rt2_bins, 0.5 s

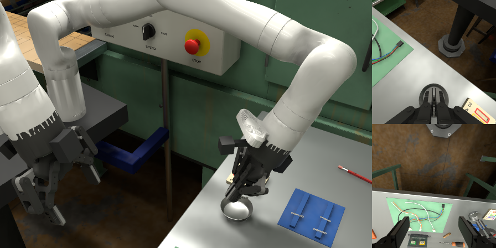R 517 18 963, 33 8 -94, -24 97 0, 85. L 659 283 845, -30 -34 -89, -74 68 -1, 3. Camera 917 -211 1443, -48 62 -62, 79 61 0

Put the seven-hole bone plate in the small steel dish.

0 128 128 128 128 128 128 1 129 130 116 128 128 128 255
